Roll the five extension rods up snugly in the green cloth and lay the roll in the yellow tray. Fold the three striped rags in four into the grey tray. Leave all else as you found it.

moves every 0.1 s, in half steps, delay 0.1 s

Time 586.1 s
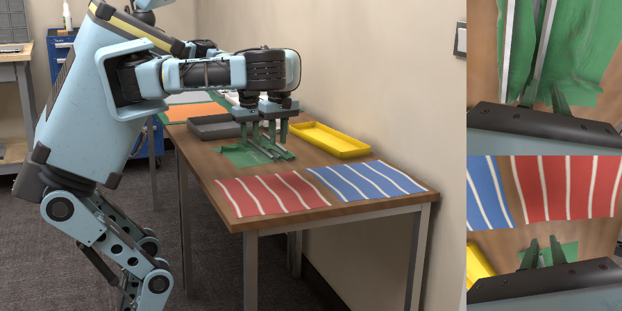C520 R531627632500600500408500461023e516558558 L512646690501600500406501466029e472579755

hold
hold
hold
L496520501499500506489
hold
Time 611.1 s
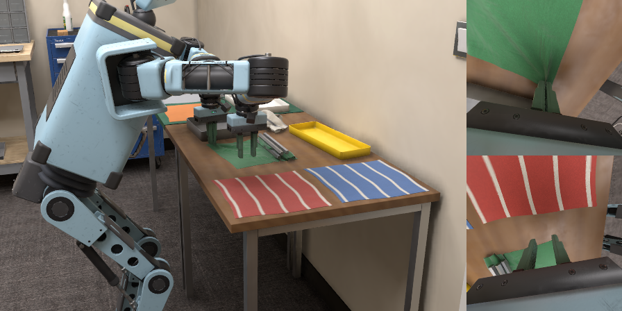C520 R508637635500600500405500468030e517563561 L479648698500600500410500456002e458580771

R497506510
R495510519500498500500
R492518529500496500500
R490526533500496500500
R491534530
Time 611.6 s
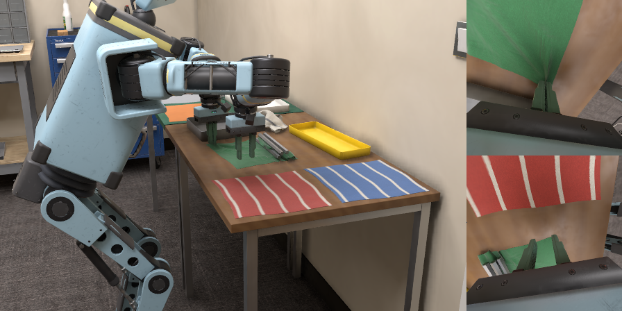C520 R506641640500600500406500466030e519565567 L479648698500600500410500456002e458580771

R493536526500498500500
R495532519
R496524511e504510518
R498512504e502500509
hold
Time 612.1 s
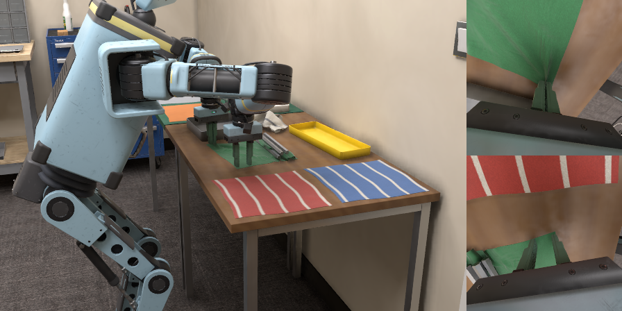C520 R505648645500600500406500465030e521569573 L479648698500600500410500456002e458580771

hold
R500500500
hold
R500502500
R500506500
R500506500
R500506500500500500494
hold
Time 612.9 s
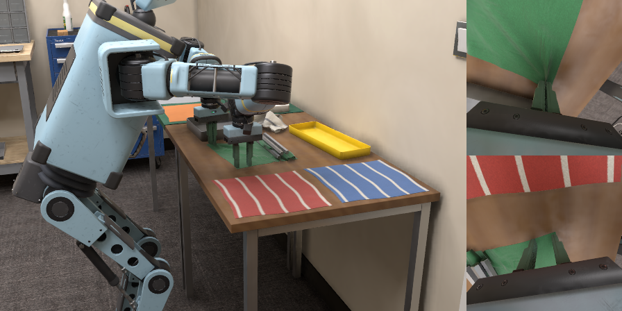C520 R505649645500600500406500465030e521569573 L479648698500600500410500456002e458580771

hold
hold
R499506498498500501495
hold
R499506498500500500494
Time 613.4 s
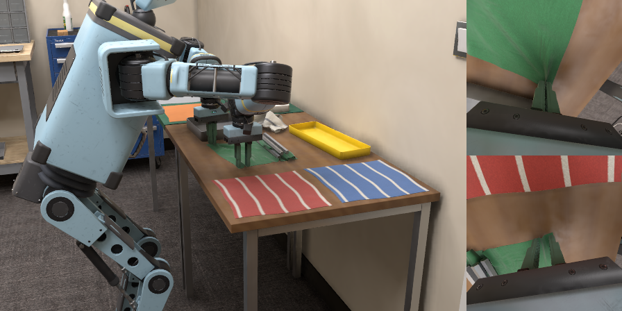C520 R505649645500600500406500465020e521569574 L479648698500600500410500456002e458580771

hold
R499504498498500501496
hold
R500506500500500500497
hold
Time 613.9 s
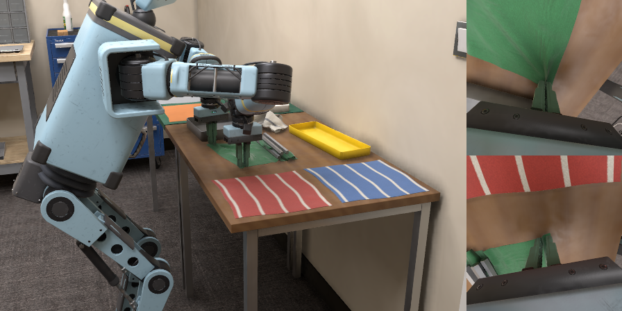C520 R505649645500600500406500465004e521569574 L479648698500600500410500456002e458580771

R499506498498500501495
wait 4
R499504498
hold
hold
R500498500500500500500 L503490500
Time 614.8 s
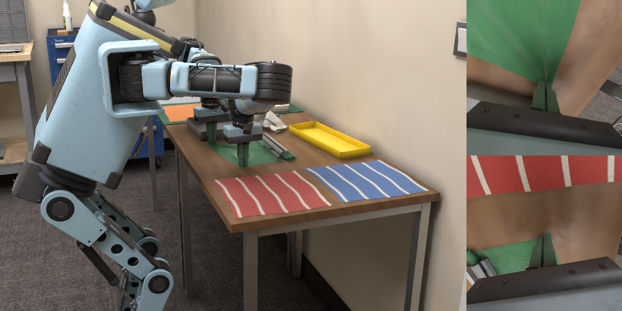C520 R505649645500600499407500465002e521569574 L479648698500600500410500456002e458580771

R502490499502502499500 L504480502502502499500
R506478501 L507470502503504498500
R507468502503502498500 L510462503502504496500
R510464503502502496500 L515454503502504496500
R512462503502502496500 L519450505502502496500
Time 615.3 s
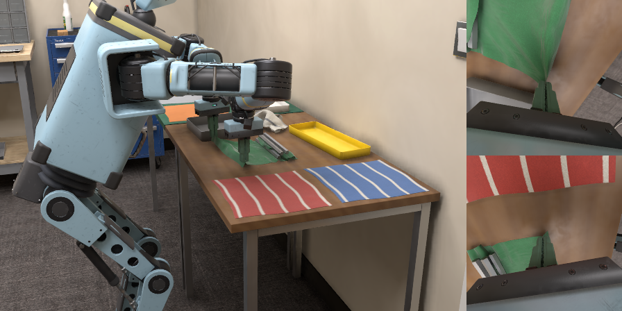C520 R507643645502600501406502466002e520566572 L481639698503600501409503459002e458575771

R517460505502502496500 L522450508502502496500e501462502
R519462505501502494500 L525450509503504495500
R521462507501502494500 L529452508503504495500
R523464507501502494500 L532454508502504496500
R526466507502502496500 L534456511502504496500
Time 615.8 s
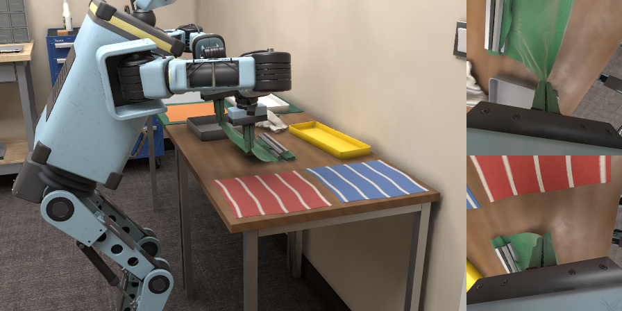C520 R512632647507600502406507468002e520561571 L488626700507600503408508462002e459566771

R526468507502502496500 L537460512502502496500
R529470508501502494500e498476504 L540464512502502493500
R533472510502502493500 L543466512502504493500
R534474511502502493500 L544470514503504495500
R537476509 L548474513502504496500
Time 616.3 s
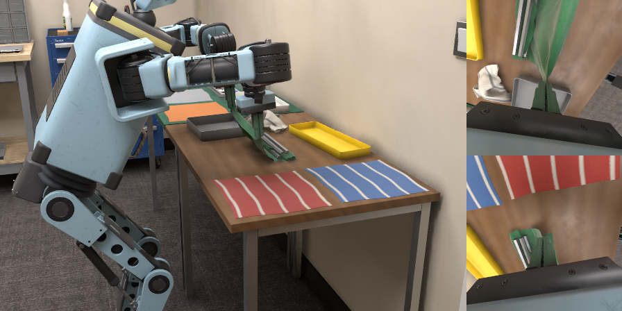C520 R520624649512599504406512470002e519556571 L499617704512599505407513464002e459561771

R539482510502502496500 L552480515501504494500
R540486512502502493500 L554484516502504493500
R540490512502502493500 L554488516502504493500e505488493
R543492512502502493500 L554492516502504493500
R543496512501502494500 L554496516
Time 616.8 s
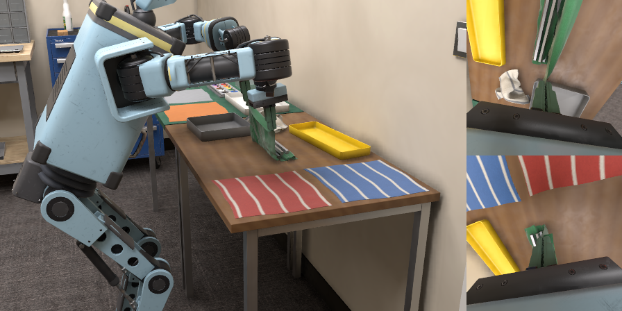C520 R531620652516599505406517472002e520555573 L514612708517598506407518468002e461559769

R541500514501502494500 L554504516502502496500
R543504512502504493500 L554508516502504493500
R543508512 L552512515502504493500
R541510511502502493500 L552516515502504493500
R540514512502502493500 L551520516502504493500
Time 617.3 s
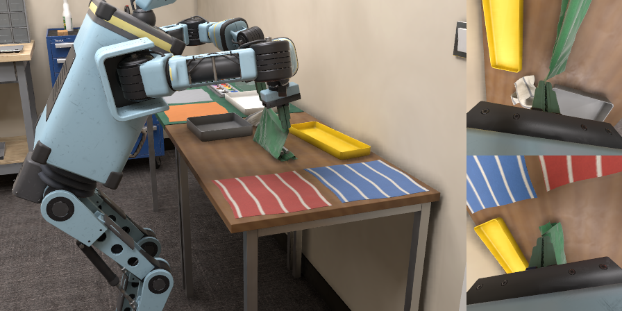C520 R542622656521598506406522474002e520556577 L528615713521597507407523471002e464561766

R537518512502502493500 L547526514502504493500
R536522510501502494500e504508518 L545530513502504493500
R535526508502502493500e504510518 L543536512502504493500
R533528510502504493500e503512513 L539538510502504493500
R526532507502504493500 L533540510501504492500
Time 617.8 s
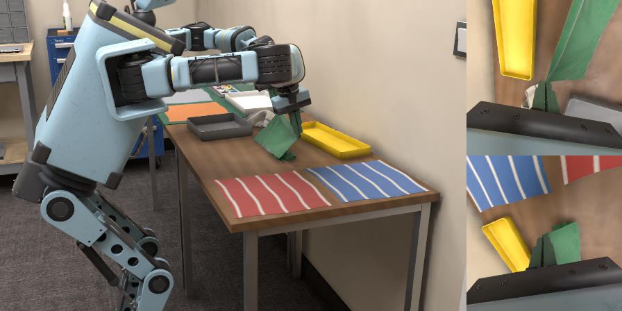C520 R551628658527596507407528477002e521559581 L539623716527596508407528475002e467566763

R523534507501502492500 L530546509499504493500
R518532506501502492500 L525544509501504494500
R514530505502502493500 L517542505501504494500
R508526501502502496500 L511532501501504494500
R506518501502502496500 L507524502502502496500
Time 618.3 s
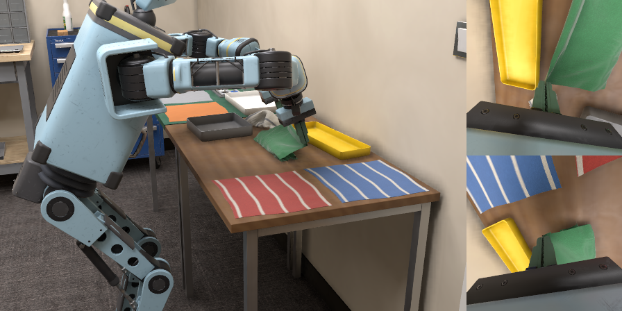C520 R556636660532594508408533479002e522564583 L545635718532594507408533479002e468572762

R503508500
R500504500 L500504500
L500500500
hold
hold
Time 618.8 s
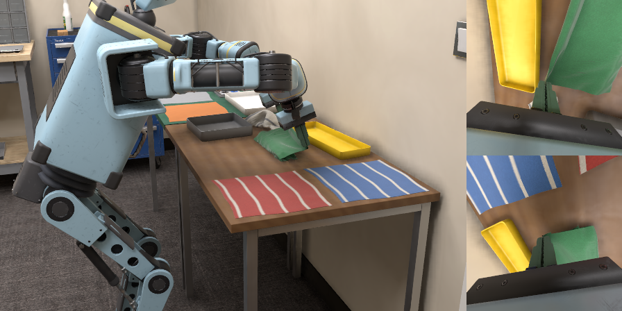C520 R556637660533594508408534480002e522565583 L546636718533594508408534479002e468573762

hold
hold
hold
hold
hold
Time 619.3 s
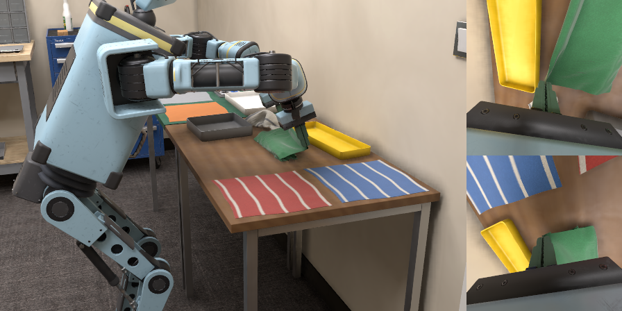C520 R556637660533594508408534480002e522565583 L546636718533594508408534479002e468573762

hold
hold
hold
hold
hold
